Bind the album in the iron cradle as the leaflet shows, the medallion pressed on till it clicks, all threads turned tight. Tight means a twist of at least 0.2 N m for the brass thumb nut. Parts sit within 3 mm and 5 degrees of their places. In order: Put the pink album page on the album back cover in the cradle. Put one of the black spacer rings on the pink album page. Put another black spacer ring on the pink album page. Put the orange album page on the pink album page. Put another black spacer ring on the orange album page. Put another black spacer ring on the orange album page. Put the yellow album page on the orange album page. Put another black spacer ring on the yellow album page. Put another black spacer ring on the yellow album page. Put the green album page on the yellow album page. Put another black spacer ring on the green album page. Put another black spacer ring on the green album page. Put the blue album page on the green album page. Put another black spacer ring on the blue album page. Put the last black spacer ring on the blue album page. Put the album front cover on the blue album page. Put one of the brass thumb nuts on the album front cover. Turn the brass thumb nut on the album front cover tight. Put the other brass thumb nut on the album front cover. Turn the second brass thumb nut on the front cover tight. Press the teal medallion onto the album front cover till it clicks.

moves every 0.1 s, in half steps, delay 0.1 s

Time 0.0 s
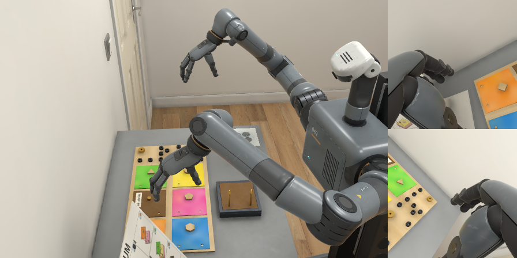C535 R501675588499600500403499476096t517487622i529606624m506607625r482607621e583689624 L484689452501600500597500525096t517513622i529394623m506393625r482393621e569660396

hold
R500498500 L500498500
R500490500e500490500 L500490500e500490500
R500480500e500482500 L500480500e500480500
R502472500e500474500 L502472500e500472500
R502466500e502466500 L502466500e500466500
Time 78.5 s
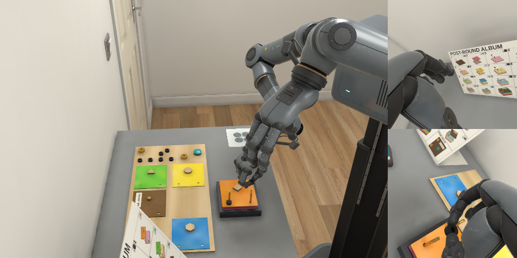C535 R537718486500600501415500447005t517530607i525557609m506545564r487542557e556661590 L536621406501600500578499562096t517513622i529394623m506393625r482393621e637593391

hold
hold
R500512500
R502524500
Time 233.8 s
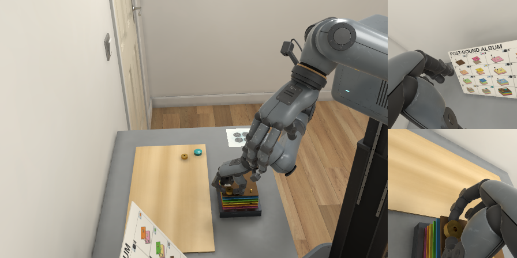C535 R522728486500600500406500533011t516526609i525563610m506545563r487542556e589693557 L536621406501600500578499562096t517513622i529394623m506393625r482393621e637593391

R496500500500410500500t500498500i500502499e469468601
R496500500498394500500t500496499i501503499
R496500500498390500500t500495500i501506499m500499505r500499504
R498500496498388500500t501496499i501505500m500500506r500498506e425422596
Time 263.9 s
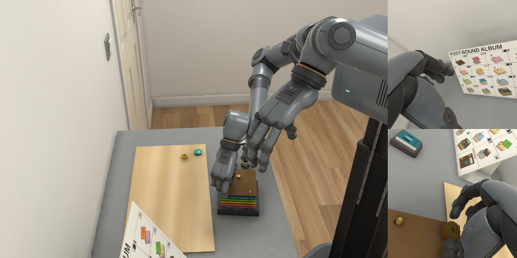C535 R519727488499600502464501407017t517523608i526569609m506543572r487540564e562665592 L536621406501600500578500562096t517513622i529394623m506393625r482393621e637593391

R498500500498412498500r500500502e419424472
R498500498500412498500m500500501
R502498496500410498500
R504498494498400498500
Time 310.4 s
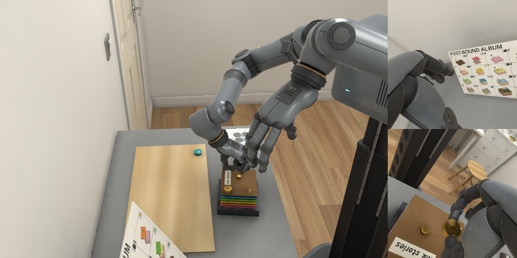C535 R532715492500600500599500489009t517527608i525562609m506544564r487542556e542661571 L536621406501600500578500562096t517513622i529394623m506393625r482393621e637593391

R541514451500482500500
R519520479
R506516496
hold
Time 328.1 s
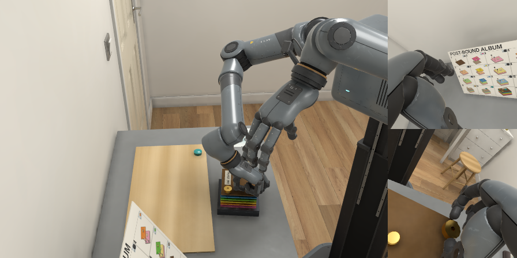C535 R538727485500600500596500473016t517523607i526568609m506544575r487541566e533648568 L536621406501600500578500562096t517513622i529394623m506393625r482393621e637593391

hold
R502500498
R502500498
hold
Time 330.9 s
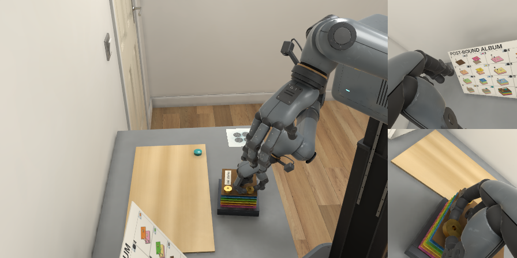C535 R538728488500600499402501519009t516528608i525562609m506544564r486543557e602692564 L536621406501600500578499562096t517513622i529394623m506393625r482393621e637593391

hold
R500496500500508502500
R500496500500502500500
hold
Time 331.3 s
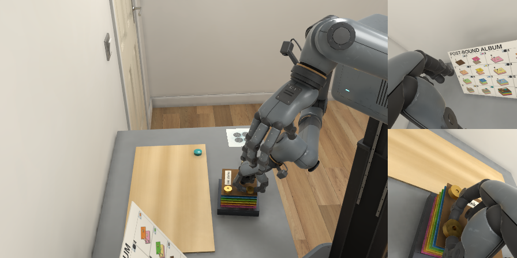C535 R538728488500600500405500532009t516528608i525562609m506545564r486543557e602693560 L536621406501600500578500562096t517513622i529394623m506393625r482393621e637593391

hold
R500498500500498500500t502504498i500495498
R500498500500492502500t501500500i500499500
R500496500500460502500t500499500i500501500
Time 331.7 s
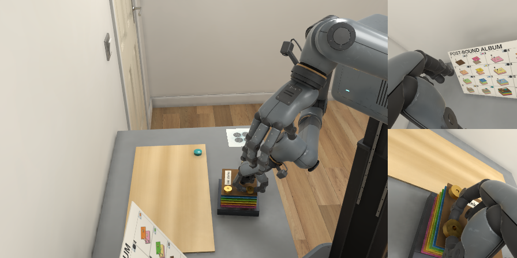C535 R538728488500600500404500529010t516528608i525563609m506545564r486543557e601692561 L536621406501600500578499562096t517513622i529394623m506393625r482393621e637593391

R496496500500426500500t500498500i500501500
R496494500500404500500t499498499i500502499e443460606
R496496500500394500500t499497499i500503499
R496498498498388500500t500496499i501504499
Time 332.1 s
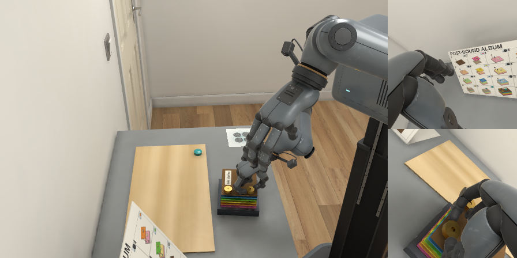C535 R537727487499600501407500464014t516525607i526565609m506545564r486543557e590684581 L536621406501600500578500562096t517513622i529394623m506393625r482393621e637593391

R498498496498388500500t500497500i500503500e392408587
R500498496498388500500t501500500m500499505r500498504
R500500494498388498500m500498507r500499505
R500500496500396498500i500501500m500499509r500499505
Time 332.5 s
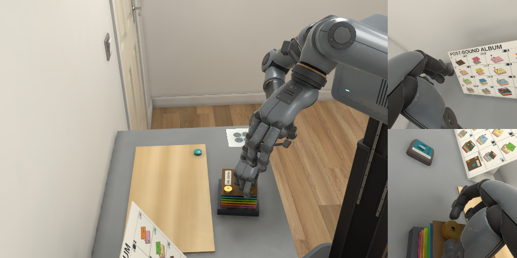C535 R537727486499600501456500410017t516523607i526568609m506544566r487542558e572669594 L536621406501600500578500562096t517513622i529394623m506393625r482393621e637593391

R498500498500408498500r500499506
R496500498500412498500m500501504r500499505e399406459
R496498500500414498500r500499504
R500498498500414498500
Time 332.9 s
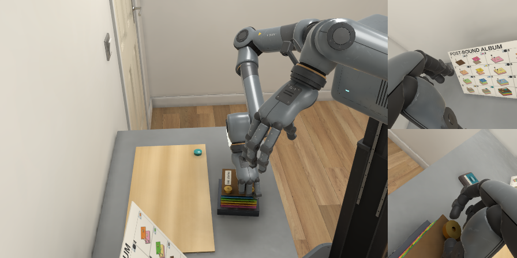C535 R536727485499600501524501403016t517524607i526569609m506544574r487540565e546646590 L536621406501600500578500562096t517513622i529394623m506393625r482393621e637593391

R504498496498404498500m500500501r500500501
R506498496498394498500
R506498494500398498500
R504500496502412498500
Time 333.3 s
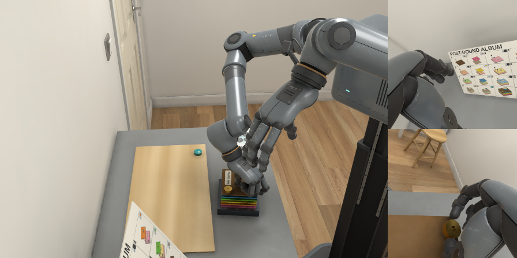C535 R537727485499600499587501451016t517524607i526569609m506544575r487540567e534646573 L536621406501600500578500562096t517513622i529394623m506393625r482393621e637593391

R504500498502446498500
R502498500500480498500
R502500502500496500500
hold
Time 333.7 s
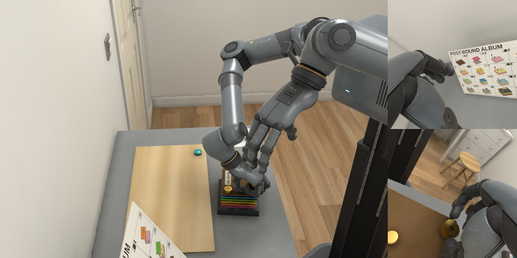C535 R538727484500600500596500473016t517524607i526569609m506544575r487540567e533648568 L536621406501600500578499562096t517513622i529394623m506393625r482393621e637593391

R500500500500498500500t501502500i500498500
R500502500500482500500t501505500i500495500
R502504500500466500500
R504504498502466500500i500495500
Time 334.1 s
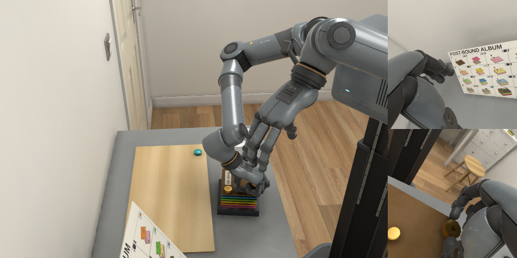C535 R538727485500600499599500486012t517526607i526565609m506544575r487540567e532649565 L536621406501600500578500562096t517513622i529394623m506393625r482393621e637593391

R504500498502480500500t500497500i500495500
R500500500500526500500t500497500
R498500502500574500500t500501499i500498499
R496500504502602500500t501507498i500496497m500500497r500500497
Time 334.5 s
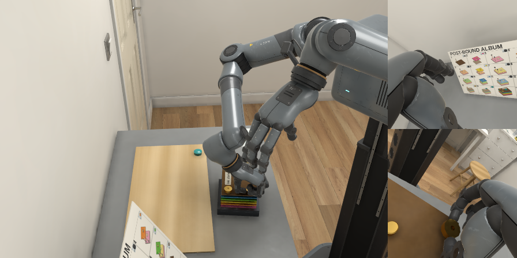C535 R538728484500600500595500469012t517524607i525562609m506544575r487540567e533649569 L536621406501600500578499562096t517513622i529394623m506393625r482393621e637593391

R494500504500614500500t501510497i500493496
R494500504500610500500m500500497r500500497
R498500504500602500500t501508498i499491497m500500497r500500497e542484569
R500498502498596500500t502508498i499491496m500500497r500500497e566526568
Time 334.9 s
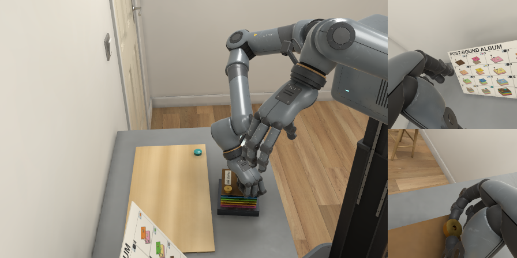C535 R537728485500600501551501414009t517528607i525562608m506544572r487540563e538645581 L536621406501600500578499562096t517513622i529394623m506393625r482393621e637593391

R502498502498590500500m500500497e584558560
R502498502498590500500m500500497r500500497
R502498502500594502500e623602528
R500498504500604502500m500500497r500501497
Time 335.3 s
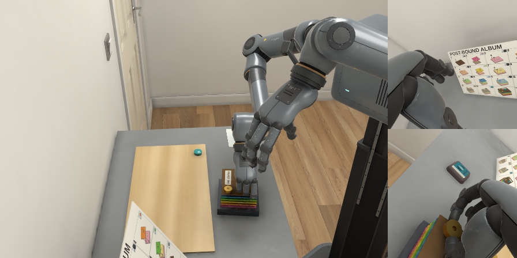C535 R537728486501600501477501403009t516528608i525562608m506544568r487540560e561660594 L535621406501600500578499562096t517513622i529394623m506393625r482393621e637593391

R500498504500612502500
R502498504500618502500m500500497r500501498
R502498504500620502500e629592410
R502498502502622502500
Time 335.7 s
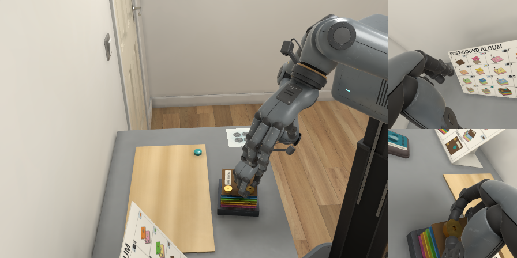C535 R537728487501600500412501453009t516528608i525562609m506544564r487542557e592683583 L536621406501600500578499562096t517513622i529394623m506393625r482393621e637593391

R504498502502618502500m500501499r500501499e579556380
R506498500502608500500e531536393
R506498498502580500500e492522428
R502498498502538502500
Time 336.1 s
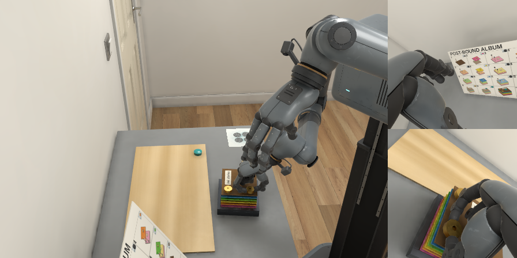C535 R538728488500600500403501522009t516528608i525562609m506545564r486542556e602691565 L536621406501600500578499562096t517513622i529394623m506393625r482393621e637593391

R502498500
R502498500500502500500
Rt503507497i499493497
Rt502503499i500496499
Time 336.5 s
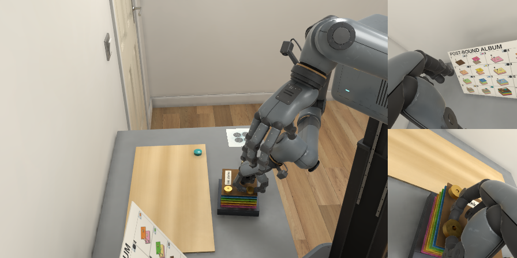C535 R539728488500600500405500532009t516528608i525562609m506545563r486543556e601693561 L536621406501600500578499562096t517513622i529394623m506393625r482393621e637593391

R500498500500498500500t499500500i500499500
R500498500500476500500t500499500i500501500
R498496500500442500500t500498499i500501499e470480569
R496496500500414500500t500497500i500502499
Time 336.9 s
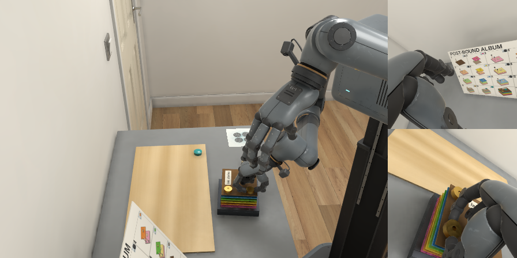C535 R538728487500600500402500519011t516527608i525564610m506545563r486543556e600692563 L536621406501600500578499562096t517513622i529394623m506393625r482393621e637593391

R494494500498398500500t500497500i500502499
R496496500498390500500t500496501i501504500e421430606
R498496498498388500500t500496500i500503500
R498498496498388500500t500500499i500503500m500499504r500499504e384400573
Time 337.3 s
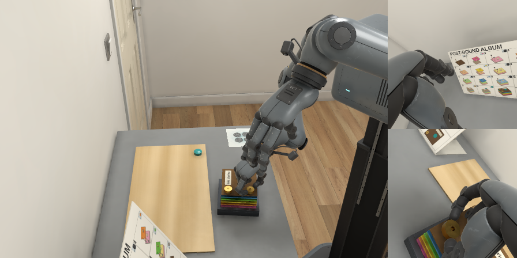C535 R537727487500600501422501437018t516522608i526568609m506545563r486543556e581677589 L536621406501600500578500562096t517513622i529394623m506393625r482393621e637593391

R500500494498386500500t501501499m500500506r500498506
R500500494498394498500m500500506r500498508
R498498496498406498500t501501500m500500506
R496498498498412498500m500500505r500500504
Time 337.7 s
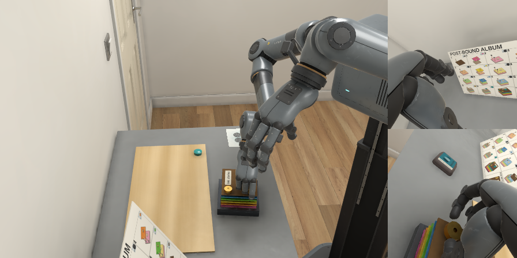C535 R537727486499600501491501400017t517523607i526569609m506544570r487540564e553652594 L536621406501600500578500562096t517513622i529394623m506393625r482393621e637593391

R496498500500418498500m500499504r500500503
R498498500500418500500m500500503
R502498498500414500500e456492447
R504498496500402498500
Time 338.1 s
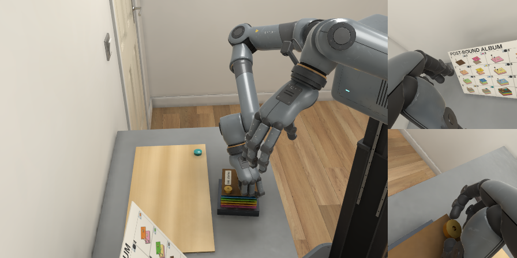C535 R537727486498600501544501410016t517523607i526569609m506544574r487540567e540641586 L536621406501600500578500562096t517513622i529394623m506393625r482393621e637593391

R504496494498394496500
R504498494498402496500
R504500496500420498500
R504498498502456500500
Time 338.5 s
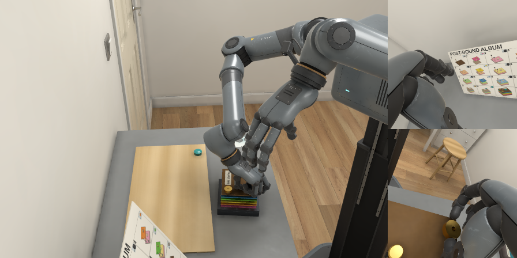C535 R538727485500600499595500467017t517524607i526569609m506544575r487540567e533647569 L535621406501600500578499562096t517513622i529394623m506393625r482393621e637593391

R502498500
hold
R500500502500500500500
hold
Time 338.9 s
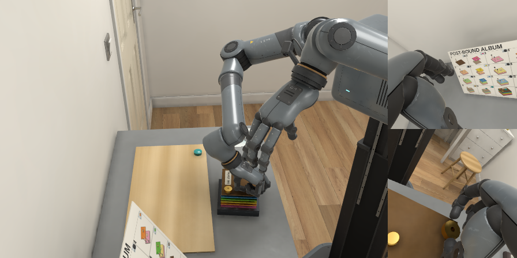C535 R538727485500600500596500473017t517524607i526569609m506544575r487540567e532648568 L536621406501600500578500562096t517513622i529394623m506393625r482393621e637593391

R500500498500494500500t500504500i500497500
R502502498500478500500t500505500i499495500
R502504498500466500500
R502504500500468500500t500498500i499495500
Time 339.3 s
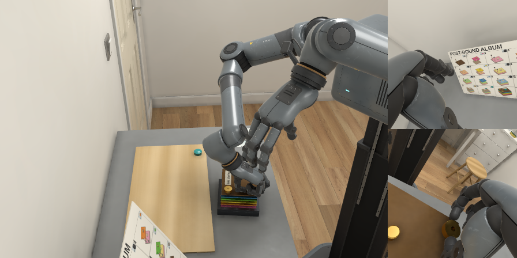C535 R538727484500600500599500484012t517526608i526566609m506544575r487540567e532649566 L536621406501600500578499562096t517513622i529394623m506393625r482393621e637593391

R502502500500490500500i499495500
R500500500500540500500
R496500500500584500500t500502499i500499499e516478566
R494500504502608500500t501506498i500496497m500500497r500500497
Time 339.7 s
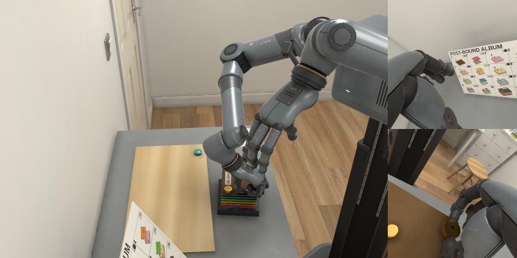C535 R538728484500600500593500464012t517524608i525562609m506544575r487540567e533648569 L536621406501600500578499562096t517513622i529394623m506393625r482393621e637593391

R492500504502614500500t501510497i499494496
R494500504500608500500i500493496m500500497r500500497
R498498504498598500500t502508498i499491496m500500497r500500497e548496569
R500498504498592500500m500500497r500500497e572538568
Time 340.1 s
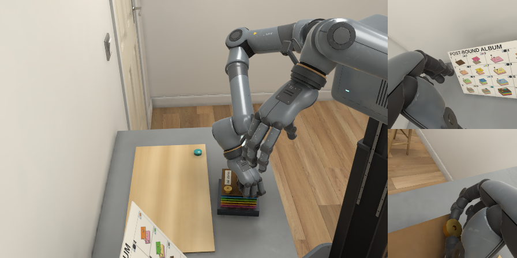C535 R536728485500600501540501408009t516528607i525562608m506544571r487540563e541643585 L536621406501600500578499562096t517513622i529394623m506393625r482393621e637593391

R502498504498588500500m500500497r500500497e586564558
R502498502498588500500m500500497r500500497
R502498502500596502500
R500498502500606502500m500500497r500501497
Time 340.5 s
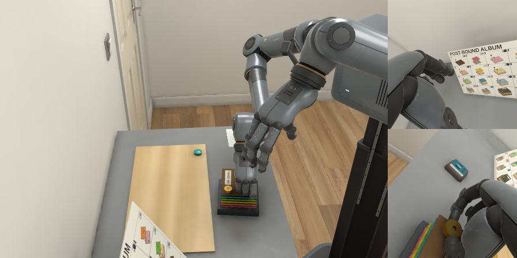C535 R537728486501600501474501404009t516528608i525562608m506544568r487540560e561660595 L535621406501600500578499562096t517513622i529394623m506393625r482393621e637593391

R500496504500614502500
R502496504500618502500m500500497
R502498504502620502500r500501499
R504498502502622502500
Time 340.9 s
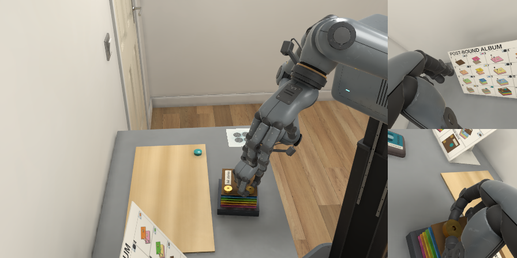C535 R537728488501600500410501457009t516528608i525562609m506544565r487541557e592684583 L536621406501600500578499562096t517513622i529394623m506393625r482393621e637593391

R504498502502616502500e576558378
R506498500502606500500e531538393
R504498498502572500500e500520430
R502498498502532502500
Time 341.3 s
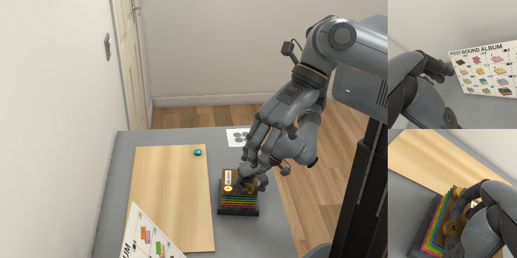C535 R538728488501600500404501529009t516528608i525562609m506544564r487542557e601692562 L536621406501600500578499562096t517513622i529394623m506393625r482393621e637593391

hold
hold
Rt503506497i500493497m500501499r500501499
Rt502503498i499495498
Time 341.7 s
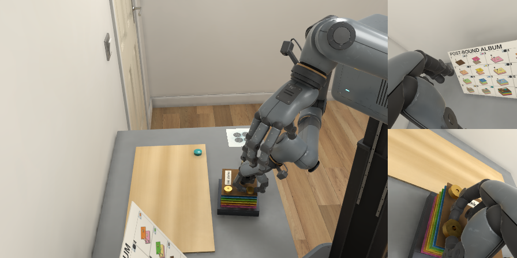C535 R538728488500600500405500532009t516528608i525562609m506544564r487542557e601693560 L536621406501600500578500562096t517513622i529394623m506393625r482393621e637593391

Rt502502499
R500496500
hold
Rm500500501r500500501
Rt502503498i500495498
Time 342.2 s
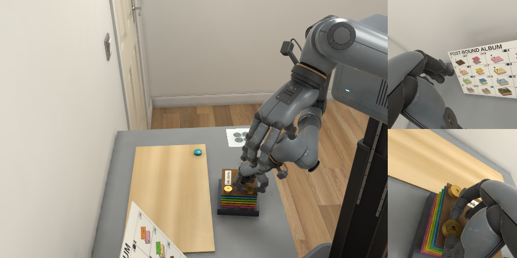C535 R538728488500600500405500532010t517527608i525563609m506545563r486543556e601693561 L536621406501600500578499562096t517513622i529394623m506393625r482393621e637593391

hold
Rt501502499i500497499
R500498500500498500500t500501500i500499500
R500498500500486500500t500499500i500501500m500500499r500500499
